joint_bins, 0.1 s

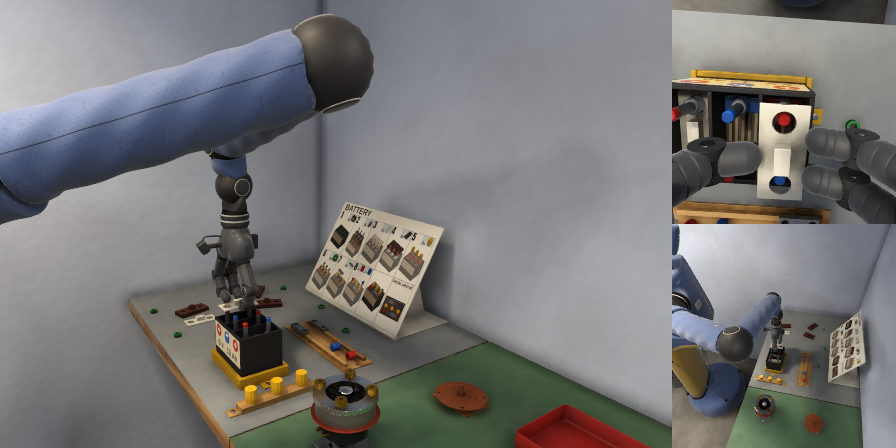R joints 117 44 -118 126 -73 10 95, 615 -227 132, -1 -1 -100, 28 96 -1, 29, tips 0 -28 159, 15 24 159, -15 24 160. Torso joints 683. Base. Camera -54 -1042 558, 76 61 -23, 63 -78 1

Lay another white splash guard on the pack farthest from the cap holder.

127 128 128 128 128 127 128 24 128 128 128 128 128 128 128 128 128 128 128 128 128
